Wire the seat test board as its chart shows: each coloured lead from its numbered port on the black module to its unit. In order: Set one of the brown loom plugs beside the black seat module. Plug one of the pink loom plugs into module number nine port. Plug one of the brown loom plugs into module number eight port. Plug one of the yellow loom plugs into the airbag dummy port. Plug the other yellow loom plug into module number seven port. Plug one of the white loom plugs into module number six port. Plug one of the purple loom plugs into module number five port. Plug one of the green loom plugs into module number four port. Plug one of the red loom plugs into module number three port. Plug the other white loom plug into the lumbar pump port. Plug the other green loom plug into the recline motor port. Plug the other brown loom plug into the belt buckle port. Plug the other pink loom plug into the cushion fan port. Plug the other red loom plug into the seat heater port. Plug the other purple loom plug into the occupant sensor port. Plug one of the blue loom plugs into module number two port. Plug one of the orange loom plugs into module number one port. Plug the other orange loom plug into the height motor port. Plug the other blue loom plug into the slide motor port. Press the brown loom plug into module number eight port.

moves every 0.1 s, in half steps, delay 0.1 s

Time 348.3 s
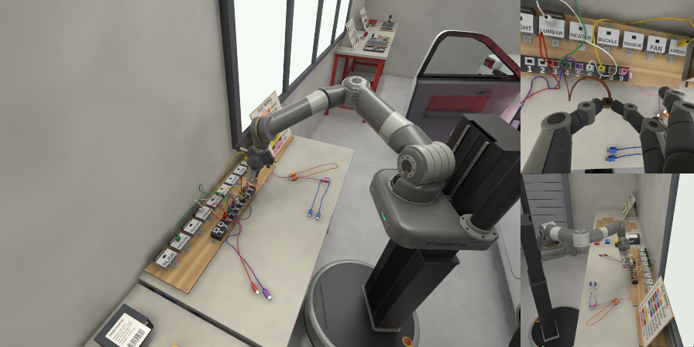C541 R488689467483597519538489592012t500480676i530595676m500516678r470594676e589606496

R388510547518498532500e469550494
R387512542516498533500e467550491
R389520541516498533500e464556488
R402544538516500533500
R421572530515498531500
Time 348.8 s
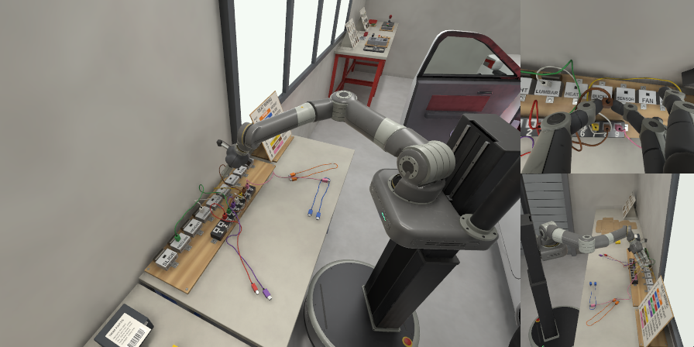C541 R457693481457584532540486590012t500480676i530595676m500516678r470594676e580620494

R449586516513498526500e490586490
R475586507508500517500e498580491
R490566500503500510500
R495542497
R497522497t500511496m500482493
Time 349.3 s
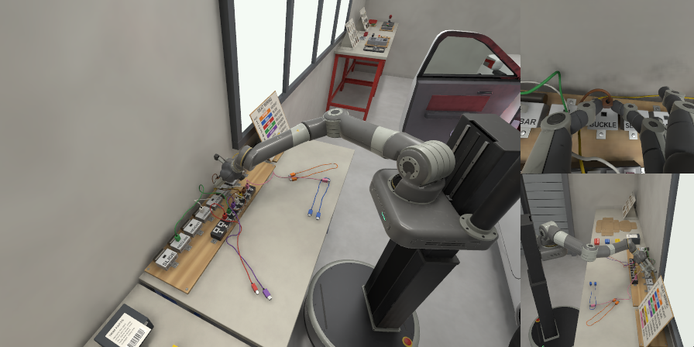C541 R447712485445574538542485590012t500480676i530595676m500516678r470594676e576637491

Rt500507498i500499501m500488496
Rt500506498m500490496
R500502497i500499500
hold
hold
hold
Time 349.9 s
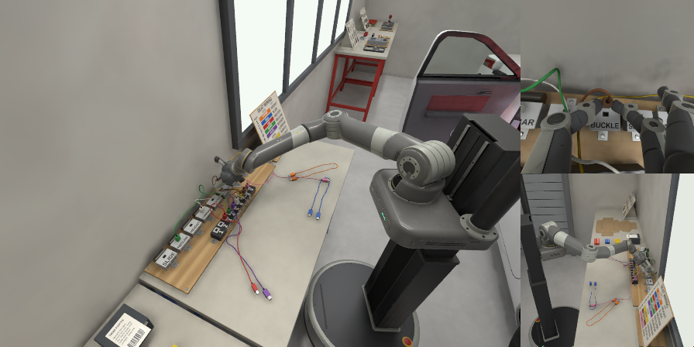C541 R447714485444574538542485590013t500480676i530593677m500516678r470594676e576639490

R509502498
R517506499503498500500
R520506499
R517506499501500502500
R510510500
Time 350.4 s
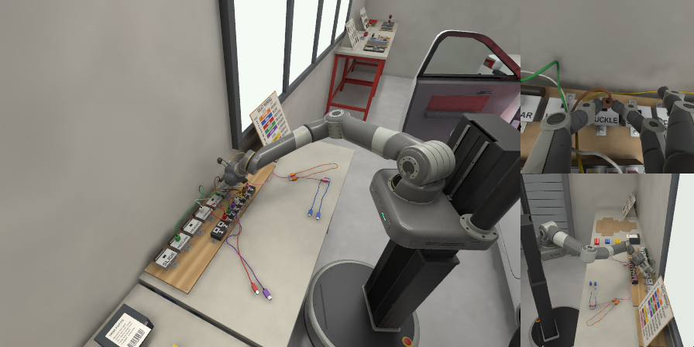C541 R450715485443573539541484590013t500480676i530594676m500517678r470594676e578639492

R503512500e502514499
R500512500
R500510500
R500508500
R500510500
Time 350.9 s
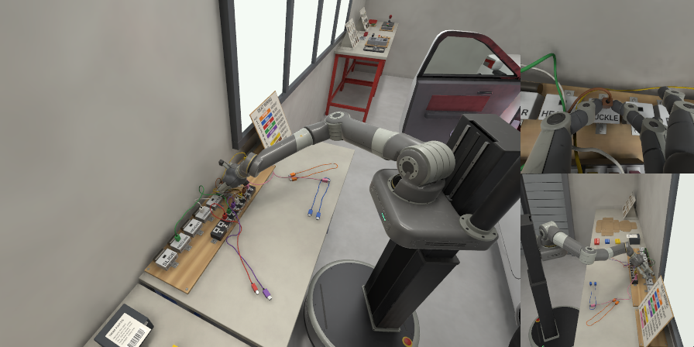C541 R451718485443573539541484590013t500480676i530594676m500517678r470594676e579642492

R500510500
R500508500
hold
Ri500501500m500488496
Rt500508497m500486495
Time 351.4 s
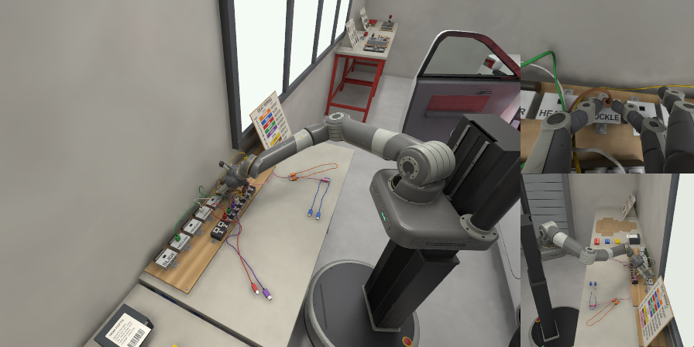C541 R451719485443573539541484590013t500480676i530594676m500516678r470594676e579642491

Rt500510496m500484494
Rt500511496m500482493
Rt500512495m500481492
Rt500516494i500501500m500475489r500501500
R499508498t500522490m500466482
R499516498t500523489m500465481
R498520501i500499500
R498522501r500499500
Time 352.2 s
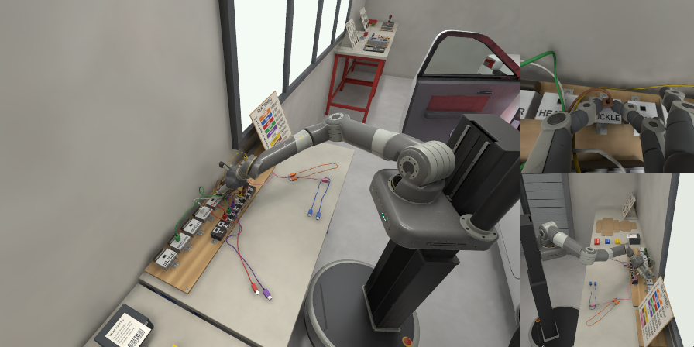C541 R451721485443572539541484590012t500481675i530596676m500516678r470595676e579643491

R498524501t500522490
R498526501e498520494
R498526501
hold
hold
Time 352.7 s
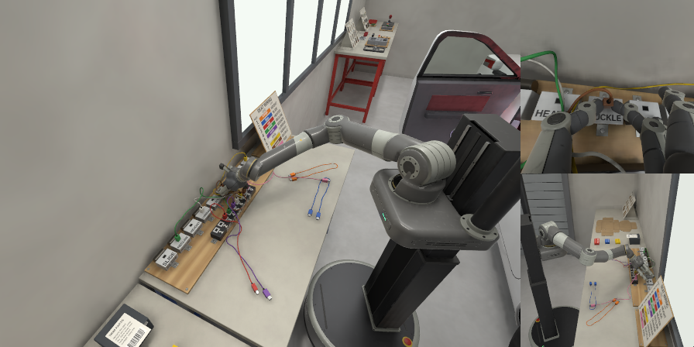C541 R451722485443572539541484590011t500482675i530595676m500516678r470594676e579645491

R500508500
R500500500m500465482
R500498500t500516494i500508496m500473488r500508496
Rt500505498i500520489m500490496r500517491
Rt500497501i500520488m500502500r500525484
